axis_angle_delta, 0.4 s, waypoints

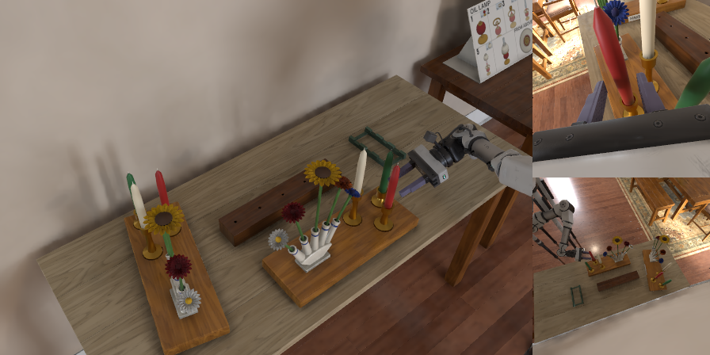R 599 397 194, 20 89 -42, 97 -23 0, 43. Base. Camera 56 1245 1202, 56 -42 -72, -60 -80 -1

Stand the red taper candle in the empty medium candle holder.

position: -1.5 -5.9 4.7; rotation: 0.51 -0.65 -0.56 0.2; gripper: 9.0
base: 0.0 0.0 0.0
